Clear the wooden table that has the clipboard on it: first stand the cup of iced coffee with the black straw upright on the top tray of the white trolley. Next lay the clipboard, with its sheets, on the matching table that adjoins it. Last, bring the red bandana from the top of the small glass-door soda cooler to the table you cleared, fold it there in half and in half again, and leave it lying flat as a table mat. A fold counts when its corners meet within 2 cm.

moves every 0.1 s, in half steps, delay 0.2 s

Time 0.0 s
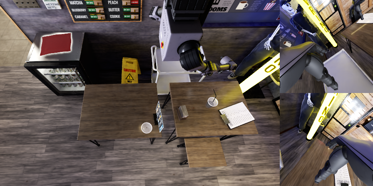C564 R718795449500600500600500505096t515488623i526605624m505606625r484606622l460602603e629718404 L644767528500600500400500495096t515512623i526395624m505394625r484394622l460398603e540710544

hold
R501500498
R508502488499504497500
R517504471500508493500
R529504450500514486500
R539506428502518479500
R550502408504522473500
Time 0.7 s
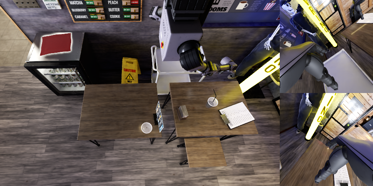C564 R721796445503600500600497502096t515488623i526605624m505606625r484606622l460602603e629719402 L644767528500600500400500495096t515512623i526395624m505394625r484394622l460398603e540710544

R555498390502524468500
R558494375503526463500
R558486361506524458500
R553476354506518456500
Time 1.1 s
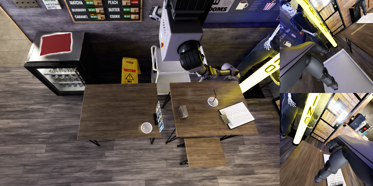C564 R731796425523597499596477485096t515488623i526605624m505606625r484606622l460602603e627724393 L644767528500600500400500495096t515512623i526395624m505394625r484394622l460398603e540710544

R545468347508512452500
R537460349508506452500
R527450349510498453500
R513444359511488459500
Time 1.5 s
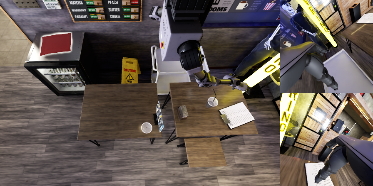C564 R743790395552585500582450473096t515488623i526605624m505606625r484606622l460602603e623729378 L644767528500600500400500495096t515512623i526395624m505394625r484394622l460398603e540710544

R498444368511480466500
R484446381510474475500e463512412
R470450391507468486500e458506412
R457458399507466497500e457500410
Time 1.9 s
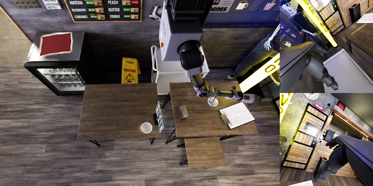C564 R745778367572568512569431476096t515488623i526605624m505606625r484606622l460602603e617733360 L644767528500600500400500495096t515512623i526395624m505394625r484394622l460398603e540710544

R447464404506466509500
R441474412505470521500
R439482415501476530500
R435486415499482538500
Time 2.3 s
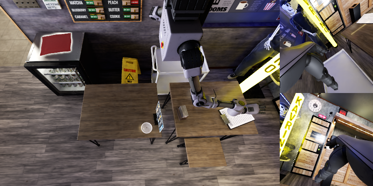C564 R736770347567567532573432491096t515488623i526605624m505606625r484606622l460602603e608732341 L644767528500600500400500495096t515512623i526395624m505394625r484394622l460398603e540710544

R433486414495488543500
R435486415493498546500
R437484414491506545500
R441482419491512542500
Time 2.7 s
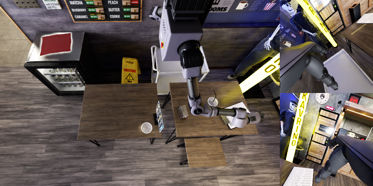C564 R721768330542583537589455501096t515488623i526605624m505606625r484606622l460602603e600726326 L644767528500600500400500495096t515512623i526395624m505394625r484394622l460398603e540710544

R447480425490514537500
R456478434489516531500
R461478440487518527500
R469480450488518521500
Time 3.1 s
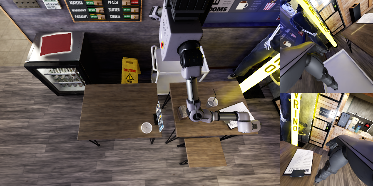C564 R708765313519594528598482495096t515488623i526605624m505606625r484606622l460602603e595720315 L644767528500600500400500495096t515512623i526395624m505394625r484394622l460398603e540710544

R475482462492516516500
R481484470493512510500
R488490482496506507500
R494496491498502503500
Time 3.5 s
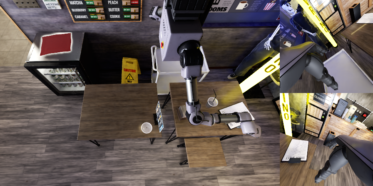C564 R701761303508598520599495484096t515488623i526605624m505606625r484606622l460602603e592716311 L644767528500600500400500495096t515512623i526395624m505394625r484394622l460398603e540710544

hold
hold
L503500499498500499500
L517496492492500497500
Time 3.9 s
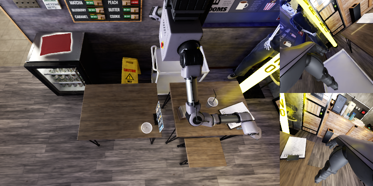C564 R700760301507598518598497482096t515488623i526605624m505606625r484606622l460602603e592715310 L644767528500600500400500495096t515512623i526395624m505394625r484394622l460398603e540710544

L534492485483500493500
L555488477473500489500
L567488473467500485500
L571488473462498484500
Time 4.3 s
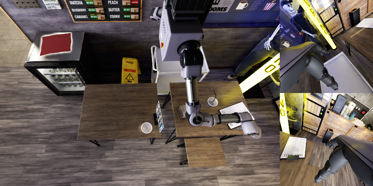C564 R700760301507598518598497482096t515488623i526605624m505606625r484606622l460602603e592715310 L650766525504599489400504495096t515512623i526395624m505394625r484394622l460398603e543713543

R500498500 L568492478461496486500
L565496486462494489500
L563500489462492489500
L559502494462490489500
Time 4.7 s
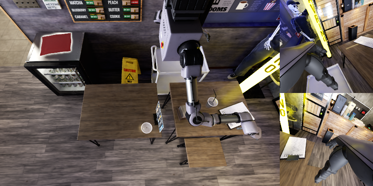C564 R700760301507598518598497482096t515488623i526605624m505606625r484606622l460602603e592715310 L665764519514592463401511490096t515512623i526395624m505394625r484394622l460398603e552719540

L556504499462488491500
L553506504464486493500
L553510507464484493500
L548512511464482493500
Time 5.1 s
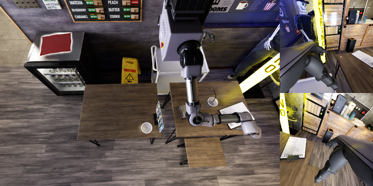C564 R700760301507598518598497482096t515488623i526605624m505606625r484606622l460602603e592715310 L677764518523578441403513479096t515512623i526395624m505394625r484394622l460398603e561724537

L546514514464482493500
L544514517466480494500
L544518520466478494500
L541520521466476496500
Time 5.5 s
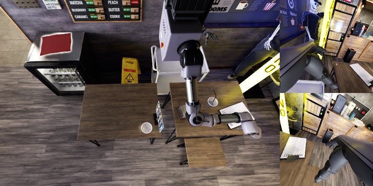C564 R700760301507598518598497482096t515488623i526605624m505606625r484606622l460602603e592715310 L687766520535559427407510464096t515512623i526395624m505394625r484394622l460398603e568727534

L538522523468476498500
L530518520475480498500
L523514516481486499500
L512510508490492500500
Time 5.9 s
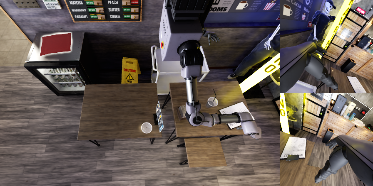C564 R700760301507598518598497482096t515488623i526605624m505606625r484606622l460602603e592715310 L696769524548541422414503449096t515512623i526395624m505394625r484394622l460398603e575729530

hold
hold
hold
hold
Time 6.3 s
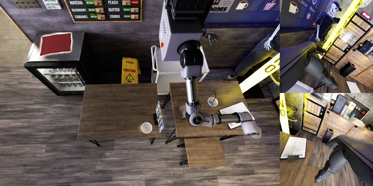C564 R700760301507598518598497482096t515488623i526605624m505606625r484606622l460602603e592715310 L698770525550538422416500446096t515512623i526395624m505394625r484394622l460398603e577730530

B496494494
B489484482
B480471469
B473461458
B468454450
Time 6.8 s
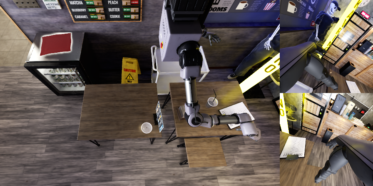C564 R694760293507598518598497479096t515488623i526605624m505606625r484606622l460602603e583715303 L698770517548538421414500448096t515512623i526395624m505394625r484394622l460398603e577730523

B464449444
B462447443
B463449444
B466452447
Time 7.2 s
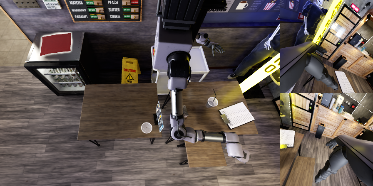C564 R660759256510598517594497465096t515488623i526605624m505606625r484606622l460602603e550715281 L697771476536538415408500461096t515512623i526395624m505394625r484394622l460398603e578730499

L499500502 B472460456
B479469466
B485479477
B494491490
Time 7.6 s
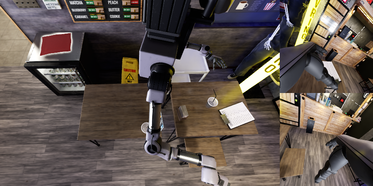C564 R622759225512598515588496452096t515488623i526605624m505606625r484606622l460602603e519715266 L689770438523538410403500475096t515512623i526395624m505394625r484394622l460398603e576730479

hold
hold
hold
hold
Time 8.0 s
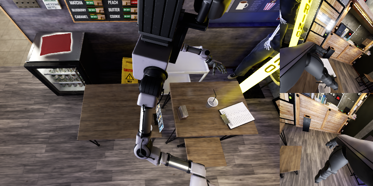C564 R613760219513598515586496450096t515488623i526605624m505606625r484606622l460602603e515715264 L687770430521538410403500477096t515512623i526395624m505394625r484394622l460398603e575730476

hold
hold
R500502500 L500502500
R500508500e500508500 L500508500e500508500
R500516500e500516500 L500516500e500516500
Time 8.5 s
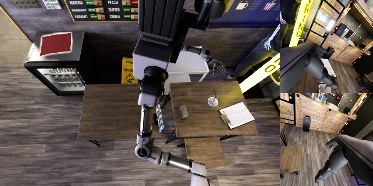C564 R614760219512598515586497450096t515488623i526605624m505606625r484606622l460602603e515715264 L687770431521538410403500477096t515512623i526395624m505394625r484394622l460398603e575730476

R500524500e498524499 L500524500e499526502
R500532500e498532499 L500532500e499534502
R500540500e500540500 L500540500e500542500
R500546500e502546501 L500548500e501544498
